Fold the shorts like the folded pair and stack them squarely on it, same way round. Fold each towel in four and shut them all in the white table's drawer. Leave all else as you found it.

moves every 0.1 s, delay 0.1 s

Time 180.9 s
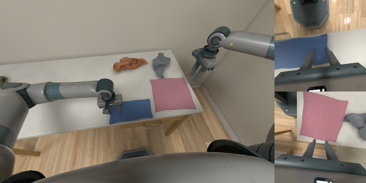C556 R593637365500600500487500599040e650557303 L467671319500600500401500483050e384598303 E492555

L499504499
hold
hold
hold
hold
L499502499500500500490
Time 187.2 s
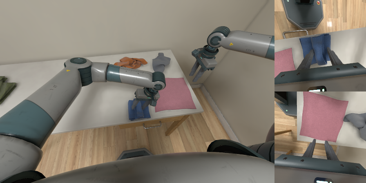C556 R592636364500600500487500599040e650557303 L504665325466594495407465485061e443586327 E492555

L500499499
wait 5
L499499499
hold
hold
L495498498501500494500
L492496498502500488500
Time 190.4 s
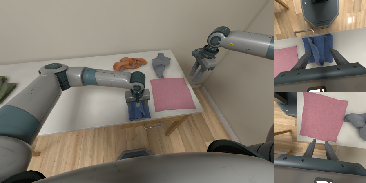C556 R593636365500600500487500599040e650557303 L505666325500600499401500484086e420590323 E492555

L512495501
L510493501
L509490500
L508488500
L509488500
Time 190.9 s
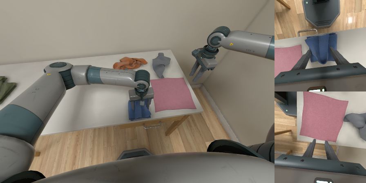C556 R593636364500600500487500599040e650557303 L509663326500600500401500484086e425589324 E492555

L509488501
L510490501
L511492501
L512494501
L512494501
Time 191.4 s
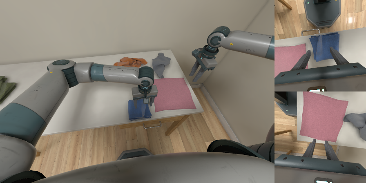C556 R593636365500600500487500599040e650557303 L514659327500600500401500484086e429587326 E492555

L513495501
L513496501
L513499501
L513500501501500500500
L513503501
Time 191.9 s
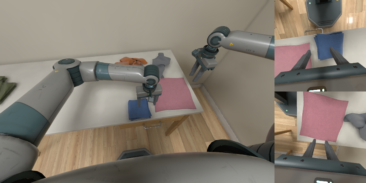C556 R593636364500600500487500599040e650557303 L519658328500600500401500484086e434587326 E492555

L513504501
L512505500
L512506500
L511507501
L511507501
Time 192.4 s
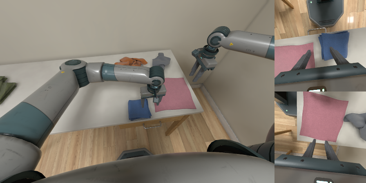C556 R592636364500600500487500599040e650557303 L525661328500600500401500484086e440588326 E492555

L511508501
L511508500
L510508501
L511507501
L511506501e514501499
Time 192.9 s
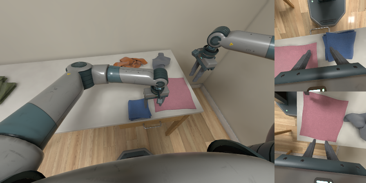C556 R592636364500600500487500599040e650557303 L529664329500600500401500484086e445590325 E492555

L511505501
L508503500
hold
hold
hold
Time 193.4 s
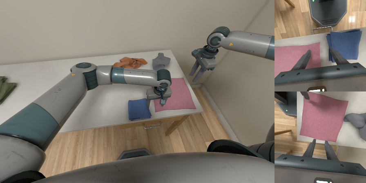C556 R592637364500600500487500599040e650557303 L533666330500600500401500484086e448591325 E492555

hold
R498499499 L498499499
R497499498 L497499498 B500498500
R496499498 L496499498 B500497500
R495498498 L495499498 B500496500
R494499498 L494499498 B500495500
R491498497 L491499497 B500493500
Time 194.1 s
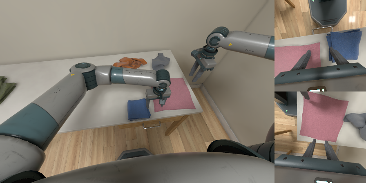C556 R591637364500600500487500599040e650557304 L531666329500600500401500484086e447591325 E492555

R489499497 L490499497 B501492500
R488499497 L489499497 B501491500
R487499497 L487499497 B501490499
R485499496 L485499497 B500489499
R484498495 L484499496 B500488500
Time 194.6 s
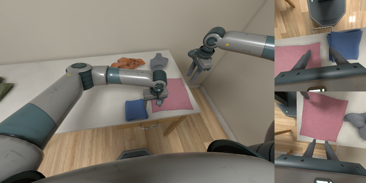C556 R587637363500600500487500599040e648557306 L527666328500600500401500484086e442591325 E492555

R483498495 L483499495 B500487500
R482498495 L482499496 B501486500
R481499496 L481499496 B501486499
R480499496 L480499496 B501485500
R479499495 L479499495 B501484500
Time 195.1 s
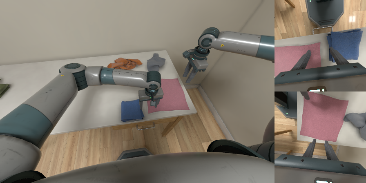C556 R579637362500600500486500599040e645558309 L520666327500600500401500484086e435591325 E492555

R479499494 L478499494e482497499 B501483500
R478499494 L478499494 B501483499
R477499495 L478499495 B501483499
R477499495 L477499495 B501483500
R476499495 L476499495 B501482500
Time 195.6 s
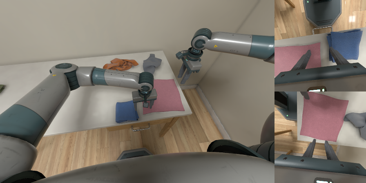C556 R571637360500600500487500599040e641558314 L511666325500600500401500484086e426591324 E492555

R476499494e487499514 L476499495 B500482500
R476498494e487497514 L476499494 B501482499
R476498494 L477499494 B501482499
R476498495 L476499494 B501482500
R476499495 L476500495 B500482500
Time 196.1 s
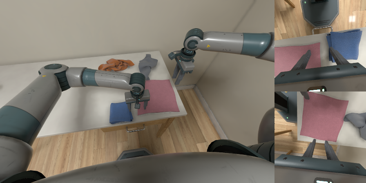C556 R561636358500600500487500599040e636557320 L502666323500600500401500484086e417590322 E492555

R477499494 L476499495 B501482500
R477499494 L477499494e480494495 B501483499
R478499495 L478499495e481496494 B501483500
R478499495 L478499495e481495494 B501484500
R479499494 L479500495 B501484500
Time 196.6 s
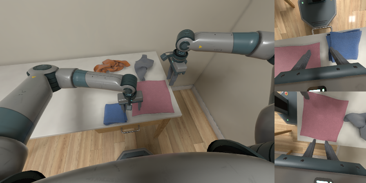C556 R553636357500600500487500599040e630558325 L493666322500600500401500484086e408589319 E492555

R479499495 L480500495 B501485499
R480499495 L481500495 B500486499
R482499495 L482499495 B500487500
R483499495 L483499496 B500487500
R484498496 L483499496 B501488500
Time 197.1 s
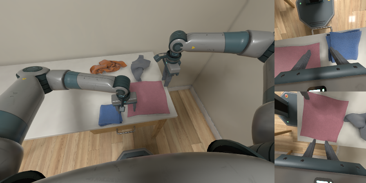C556 R545637355500600500487500599040e625558329 L485666320500600500401500484086e401589317 E492555

R485499497 L485499496 B501489500
R487499497 L486499497 B501491500
R487499497 L487499497 B500491500
R489499496 L490499497 B500493499
R491499496 L491499497 B500493500
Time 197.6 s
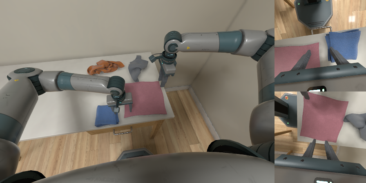C556 R540637354500600500486500599040e621559331 L480666319500600500401500484086e396588314 E492555

R493499497 L493499497 B500495500
R493499498 L494500498 B500496500
L496500498 B500498499
hold
hold
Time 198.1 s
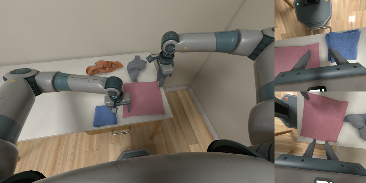C556 R538637353500600500487500599040e619559333 L478666319500600500401500484086e394588313 E492555

L499499499
R499499499 L499499499
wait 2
R500502504 L500489502500500500460
R500505510 L500479505500501500460
R500508514 L500471509500507500469
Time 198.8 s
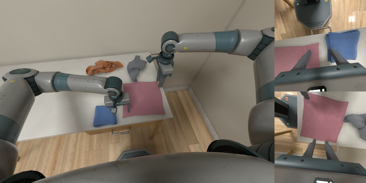C556 R538637354500600500487500599040e619559333 L478665319500600500401500484056e394586314 E492555

R500510516 L500470512500514500500
R500510516 L500475518500521500500
R500511515500501500500 L501483523500524500500
R500511514 L502490528500525500500
R500511514 L502494531500525500500
